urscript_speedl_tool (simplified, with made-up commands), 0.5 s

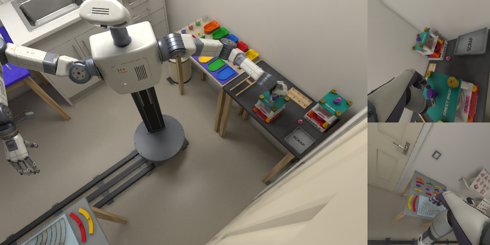R -673 872 312, 0 100 0, 30 0 -95, 96, tips 15 -12 123, 21 106 124, 4 106 125, -13 107 122, -28 104 102. L 456 1099 735, -1 96 28, -100 -1 -2, 10, tips 15 -31 124, 16 -66 125, 6 -45 63, -10 -43 56, -22 -41 51. Base. Camera 1276, -5 88 47, 100 6 0

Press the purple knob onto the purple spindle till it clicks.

right: speedl(in_tool([0.000, 0.000, 0.000, 0.00, 0.00, 0.00]), a=5)
right: rq_move(0)
right: set_thumb([0.000, 0.000, 0.000])
right: set_index([0.000, 0.000, 0.000])
right: set_middle([0.000, 0.000, 0.000])
right: set_ring([0.000, 0.000, 0.000])
right: set_little([0.000, 0.000, 0.000])
left: speedl(in_tool([0.001, 0.000, 0.003, 0.00, 0.00, 0.00]), a=5)
left: rq_move(255)
left: set_thumb([0.000, 0.000, 0.000])
left: set_index([0.000, 0.000, 0.000])
left: set_middle([0.000, 0.000, 0.000])
left: set_ring([0.000, 0.000, 0.000])
left: set_little([0.000, 0.000, 0.000])
set_base([0.000, 0.000, 0.000])
